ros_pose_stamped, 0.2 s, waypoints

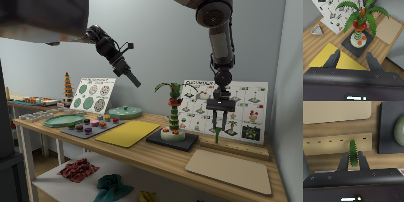R 474 -480 860, -14 2 -99, 12 99 0, 25. L 405 -127 1043, 30 -57 -76, -89 -45 0, 70. Base. Camera -249 -471 1095, 91 38 -18, 39 -92 0
right_pose: {position: {x: 0.4740, y: -0.4798, z: 0.8603}, orientation: {x: -0.061, y: -0.996, z: -0.004, w: 0.070}}
right_gripper: {position: 0.0249}
left_pose: {position: {x: 0.4046, y: -0.1269, z: 1.0434}, orientation: {x: 0.801, y: -0.491, z: 0.294, w: 0.178}}
left_gripper: {position: 0.0701}
base: {forward: 0.0000, left: 0.0000, turn_left: 0.000}

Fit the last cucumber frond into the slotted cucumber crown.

right_pose: {position: {x: 0.4753, y: -0.4756, z: 0.8956}, orientation: {x: -0.074, y: -0.995, z: -0.002, w: 0.068}}
right_gripper: {position: 0.0229}
left_pose: {position: {x: 0.4042, y: -0.1270, z: 1.0436}, orientation: {x: 0.801, y: -0.491, z: 0.294, w: 0.178}}
base: {forward: 0.0001, left: 0.0000, turn_left: 0.000}
